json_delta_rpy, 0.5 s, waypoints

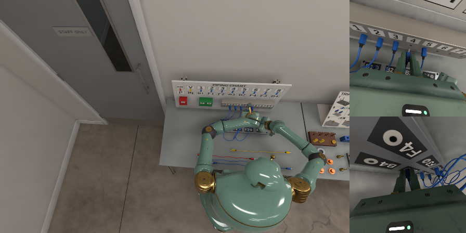R 563 -130 44, 37 63 -68, -86 51 0, 13. L 605 -62 160, 67 -1 -74, -2 -100 0, 13. Base. Camera -48 295 1520, 39 11 -91, 9 -99 -8

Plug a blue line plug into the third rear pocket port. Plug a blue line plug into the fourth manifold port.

{"right": {"position": {"x": 0.4, "y": 0.0, "z": -0.6}, "rotation": {"roll": -0.1, "pitch": 0.0, "yaw": 0.0}, "grip": 0.00}, "left": {"position": {"x": 4.4, "y": -2.1, "z": -0.5}, "grip": 0.00}}
